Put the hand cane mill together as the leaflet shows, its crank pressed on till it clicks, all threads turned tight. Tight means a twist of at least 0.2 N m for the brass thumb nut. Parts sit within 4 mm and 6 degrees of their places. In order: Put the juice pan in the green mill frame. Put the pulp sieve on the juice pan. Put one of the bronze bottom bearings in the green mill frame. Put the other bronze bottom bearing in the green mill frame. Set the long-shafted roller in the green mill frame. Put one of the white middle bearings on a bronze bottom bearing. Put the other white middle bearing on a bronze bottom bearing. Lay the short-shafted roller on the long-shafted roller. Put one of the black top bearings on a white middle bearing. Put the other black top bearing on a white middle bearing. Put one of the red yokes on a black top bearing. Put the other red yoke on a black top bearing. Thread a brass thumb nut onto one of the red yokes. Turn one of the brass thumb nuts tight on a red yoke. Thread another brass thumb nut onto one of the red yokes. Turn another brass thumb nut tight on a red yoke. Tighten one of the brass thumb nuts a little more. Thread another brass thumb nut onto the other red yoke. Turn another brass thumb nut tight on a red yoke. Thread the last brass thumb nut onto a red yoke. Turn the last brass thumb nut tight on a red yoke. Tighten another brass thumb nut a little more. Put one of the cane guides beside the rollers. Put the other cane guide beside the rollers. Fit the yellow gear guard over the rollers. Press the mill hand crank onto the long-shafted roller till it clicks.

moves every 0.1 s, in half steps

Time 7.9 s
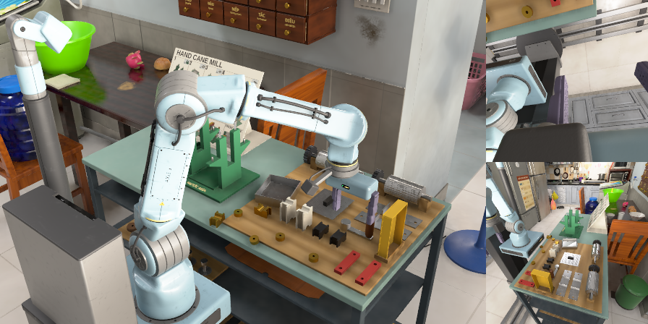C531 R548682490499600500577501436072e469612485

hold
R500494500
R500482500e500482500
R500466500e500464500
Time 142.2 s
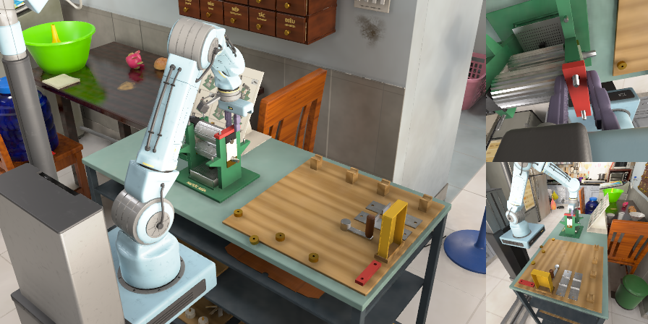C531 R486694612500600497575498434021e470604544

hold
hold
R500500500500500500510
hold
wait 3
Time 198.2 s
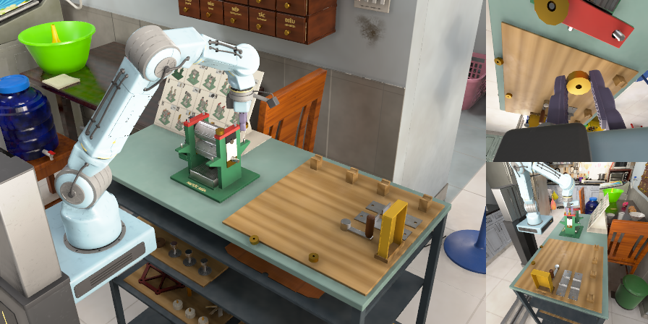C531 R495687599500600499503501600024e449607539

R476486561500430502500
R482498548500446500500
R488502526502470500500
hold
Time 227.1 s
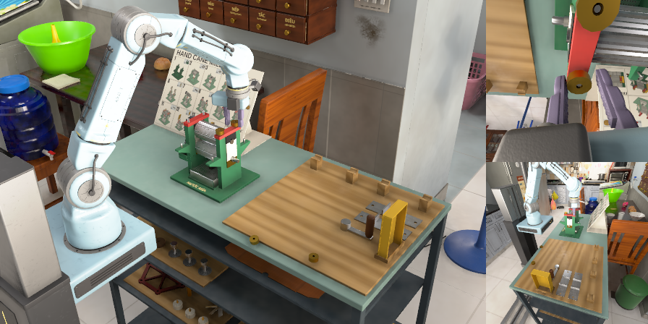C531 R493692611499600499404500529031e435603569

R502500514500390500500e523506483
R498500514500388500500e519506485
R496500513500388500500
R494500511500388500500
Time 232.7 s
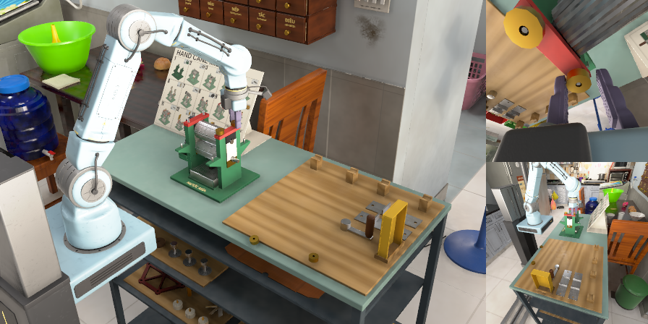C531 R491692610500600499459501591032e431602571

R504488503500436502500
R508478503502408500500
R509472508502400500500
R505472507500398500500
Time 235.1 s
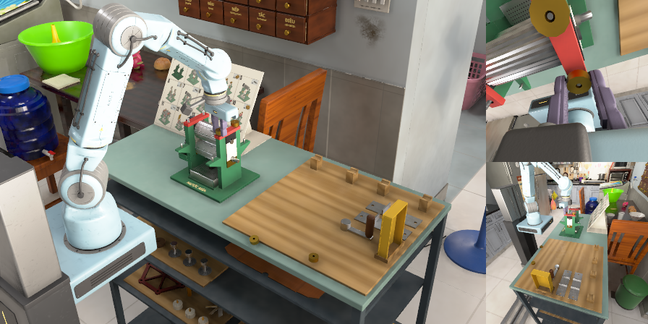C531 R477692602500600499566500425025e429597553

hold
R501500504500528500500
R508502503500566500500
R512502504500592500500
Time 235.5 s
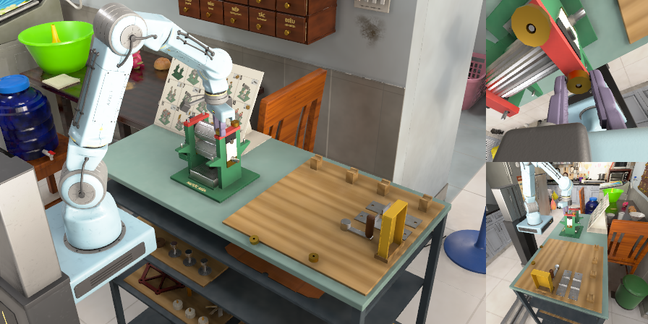C531 R477692603500600499539499408025e428598554

R512502502500602500500
R512502500500608500500
R513502496500610500500
R511502494500608500500e501500506
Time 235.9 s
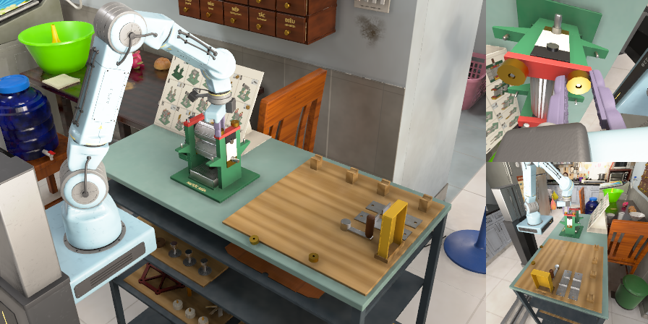C531 R480692603500600499462499407024e428598557

R509502493500610500500
R508502491500610500500
R504500490500610500500
R504500490500610500500
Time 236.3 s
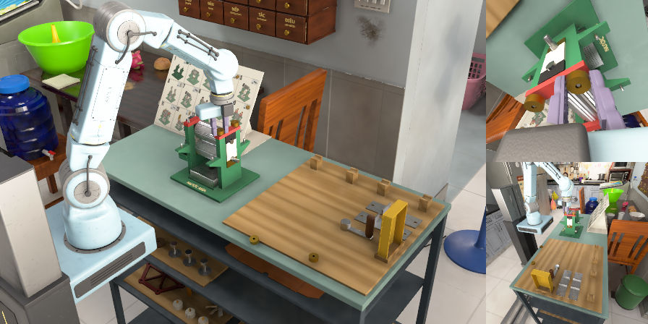C531 R481692601499600499407499464024e427598559

R502502490500610500500
R498502489500612500500
R496500489500610500500
R493500491500608500500
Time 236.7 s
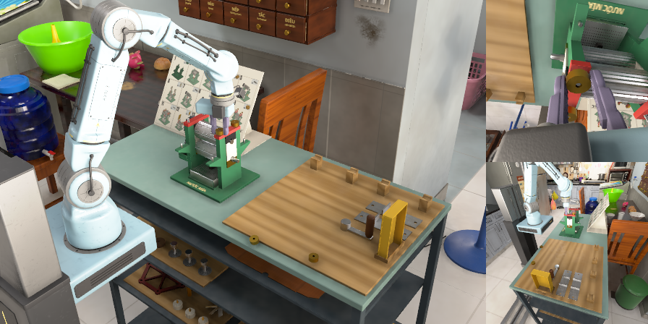C531 R482692599499600499406500533025e424597561

R493500493500596500500e490498498
R493500495500576500500e492498497
R492500497500544500500
R496500501
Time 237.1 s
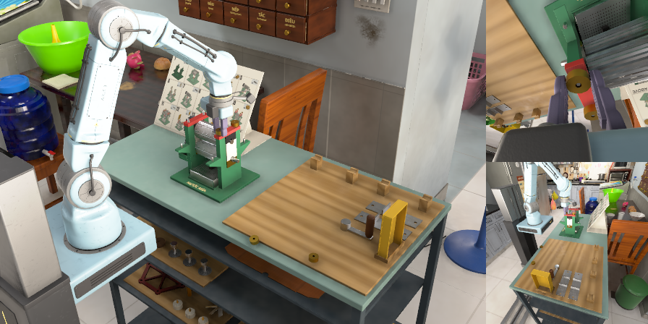C531 R481692598499600499438501578024e423597562

hold
hold
R496500501500516500500
R496500501500532500500
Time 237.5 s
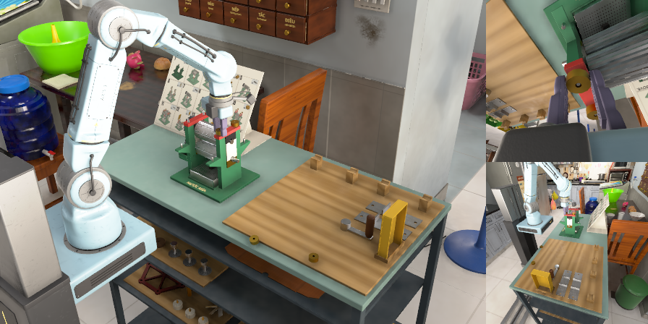C531 R481692597499600499444501583024e423597562

R496500501500534500500
R496500501502530500500
R496500501502520500500
hold
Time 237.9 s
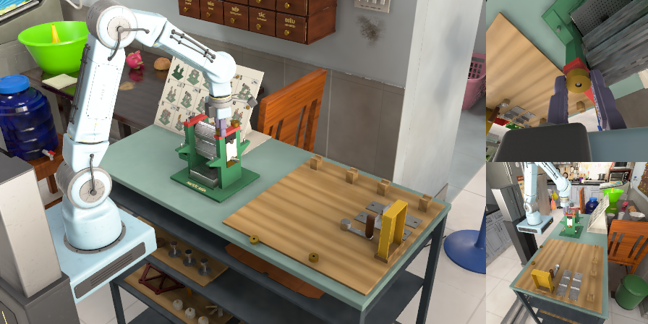C531 R480692597499600499460500591025e422597562

R497500504500502500500
hold
R497500504500500500510
hold
hold
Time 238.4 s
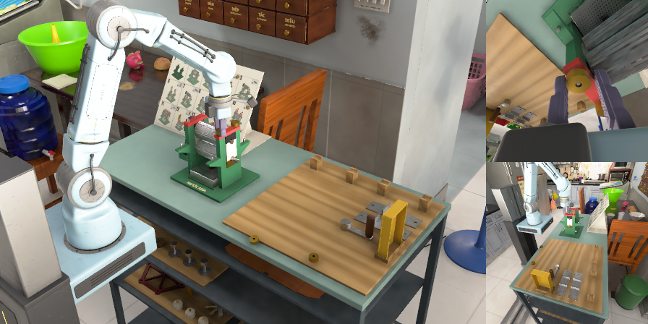C531 R480692597499600499460501592034e422597562

R497500504500500500500
R498498502
R496490497
R499478492500496500500
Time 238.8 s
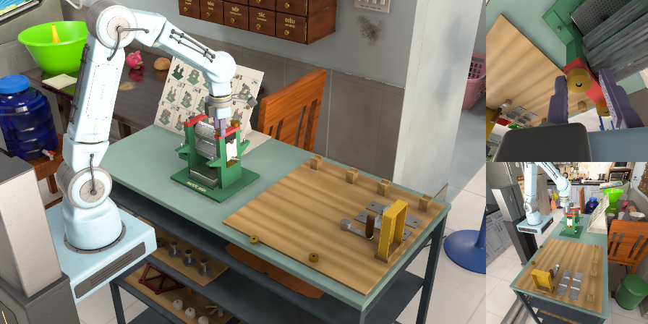C531 R480692597499600499461501592035e421596562

R509460481500486500500
R519454473500470500500
R531470457500450500500
R542494444500432500500
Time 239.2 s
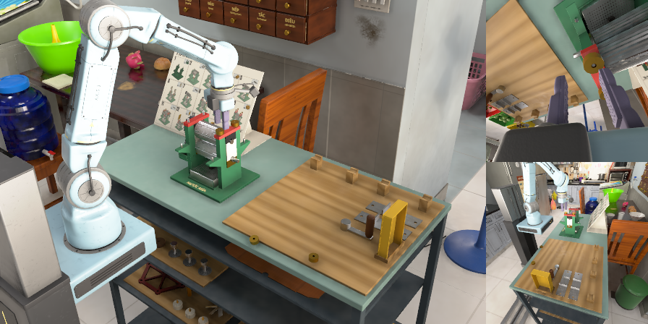C531 R484683591500600499442501581035e419595558

R547514437500424502500
R549520433500420500500
R549526433500420500500
R547532433498418500500
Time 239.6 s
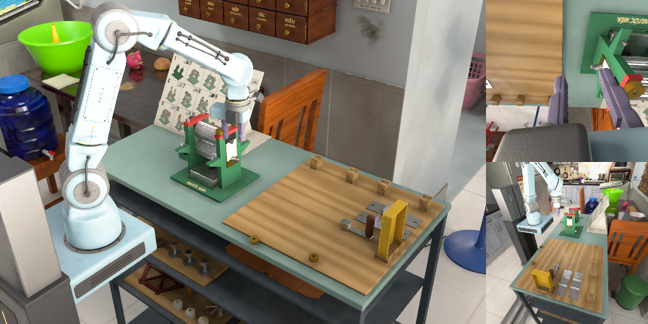C531 R494687577499600500407499535035e426597555

R547536435498416500500
R547538435500414500500e552516470
R547540435500412500500e554520464
R549544433500412500500e555524462
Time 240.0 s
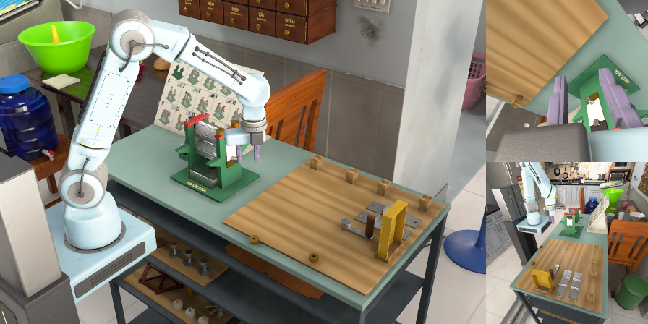C531 R503694564499600500402499480035e437600549

R549546433500412500500
R547548433500414500500
R545548434500414500500
R545548438498412500500
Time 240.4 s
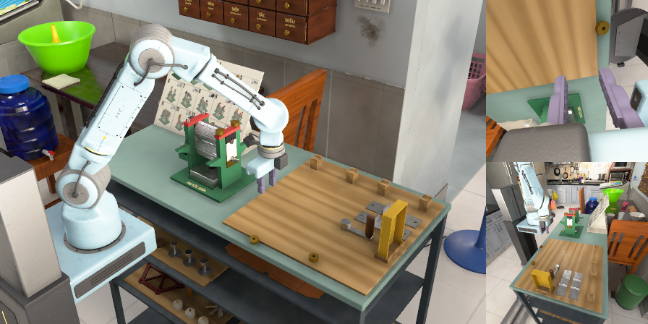C531 R515706548498600500442499419035e449607539

R545546438500412498500
R545546438500414498500e545542438
R545548436500414500500e545548434
R549550435500412500500e545554436
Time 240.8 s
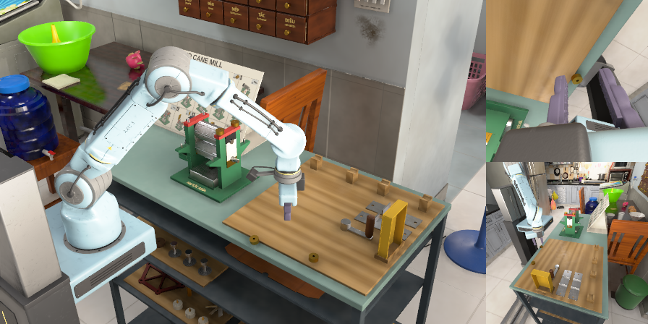C531 R524716534499600500504500400035e460617526

R547546435500414500500e538556439
R545544436500414498500e534556441
R539542446500424498500e529552448
R531538460498446498500e524544463
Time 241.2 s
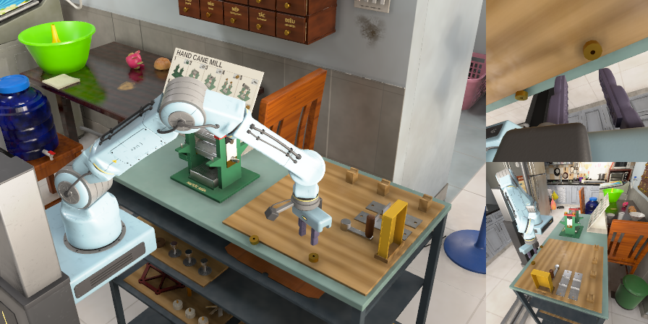C531 R534726521499600500562501421035e468629513

R518528477498468500500
R508512491500486500500
hold
hold
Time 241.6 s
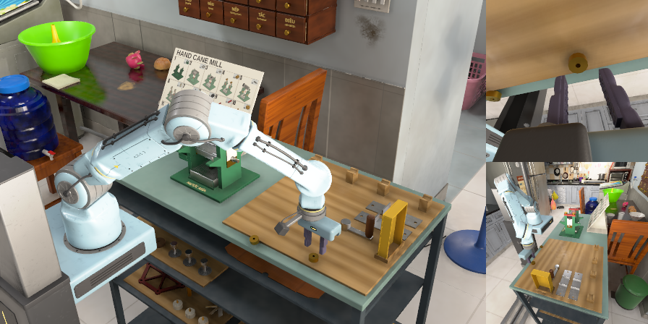C531 R536730517499600500573501432035e470633510

hold
hold
R500516502
R500534502
R500538500
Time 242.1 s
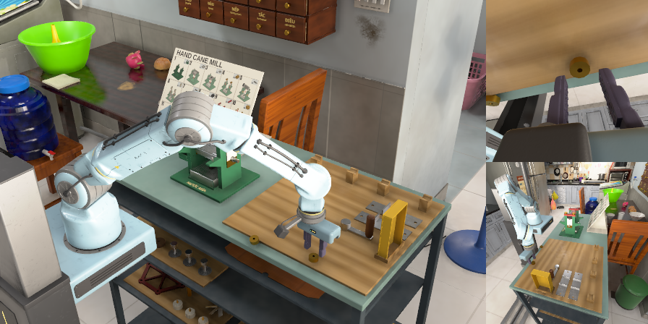C531 R536734518499600500573501431035e471635510

R500532498
R502524498
R502516498
R500508498
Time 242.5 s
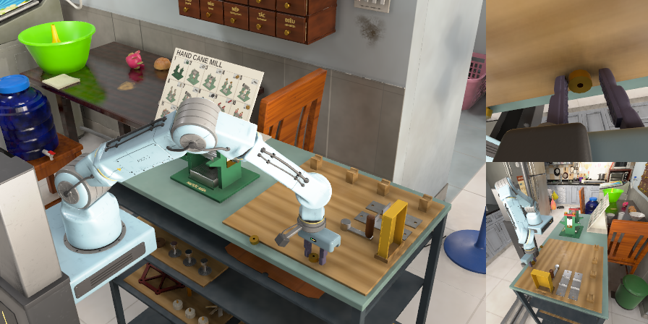C531 R537739517499600500573501431035e473638510

hold
hold
hold
R500500500500500500465
hold
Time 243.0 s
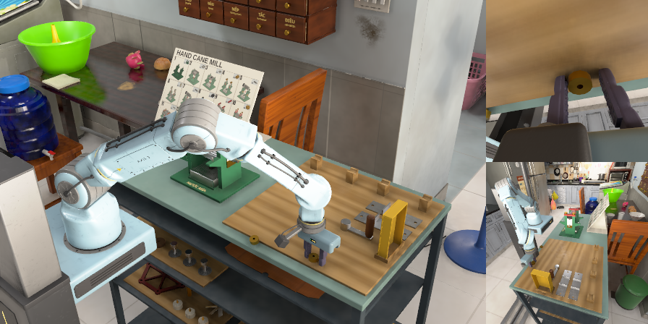C531 R537739517499600500573501431034e473638510

hold
hold
hold
hold
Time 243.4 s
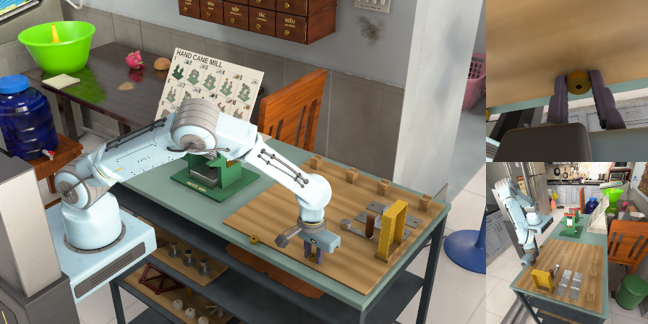C531 R537739517499600500573501431024e473638510

R497490504500496500500
R492472513500488500500
R477456529500474500500
R462448548500454500500
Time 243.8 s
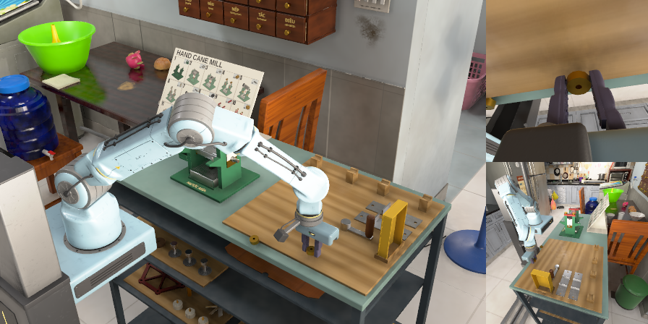C531 R534734520499600500579501439024e470634511

R449444563500440500500
R446442568500438500500
R444442570500436500500
R444442570500434500500e458454511
